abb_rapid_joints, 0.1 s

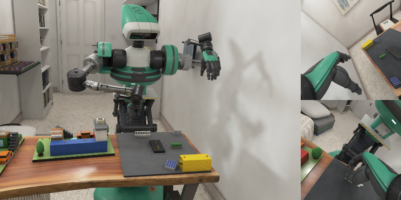R joints 76 31 -87 102 107 -100 -107, 318 -65 853, -1 -2 -100, -100 -2 1, 18, tips 15 30 124, 24 63 126, 6 64 126, -10 40 66, -21 39 60. L joints -37 80 80 136 89 -90 36, 360 328 1125, 0 -1 -100, -100 1 0, 96, tips 15 12 123, 21 -106 124, 4 -106 125, -13 -107 122, -28 -104 102. Torso joints 251. Base. Camera 1654 -231 1336, -95 19 -25, 19 98 5
T_ROB_R: MoveAbsJ [76.4,30.7,-87.3,101.8,106.5,-99.5,-107.3], vmax, fine, tool0;
T_ROB_R: g_MoveTo 18.3;
T_ROB_R: Set_thumb [15.0,30.2,124.3];
T_ROB_R: Set_index [23.6,63.3,125.9];
T_ROB_R: Set_middle [6.0,63.8,125.7];
T_ROB_R: Set_ring [-9.7,40.2,66.3];
T_ROB_R: Set_little [-21.0,39.1,59.9];
T_ROB_L: MoveAbsJ [-37.4,79.5,80.2,136.2,88.5,-89.9,35.6], vmax, fine, tool0;
T_ROB_L: g_MoveTo 96.0;
T_ROB_L: Set_thumb [15.0,12.0,123.1];
T_ROB_L: Set_index [21.1,-105.7,124.2];
T_ROB_L: Set_middle [4.0,-106.2,125.3];
T_ROB_L: Set_ring [-12.6,-106.9,121.5];
T_ROB_L: Set_little [-28.2,-104.4,102.2];
Set_torso [251.0];
Set_base [0.0,0.0,0.0];

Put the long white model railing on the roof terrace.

T_ROB_R: MoveAbsJ [74.8,23.1,-87.6,96.4,104.8,-97.4,-105.8], vmax, fine, tool0;
T_ROB_R: g_MoveTo 18.7;
T_ROB_R: Set_thumb [15.0,30.1,124.3];
T_ROB_R: Set_index [23.7,63.7,126.1];
T_ROB_R: Set_middle [6.0,64.0,125.7];
T_ROB_R: Set_ring [-9.7,40.2,66.5];
T_ROB_R: Set_little [-21.2,39.1,59.7];
T_ROB_L: MoveAbsJ [-37.3,79.5,80.3,136.2,88.6,-90.0,35.7], vmax, fine, tool0;
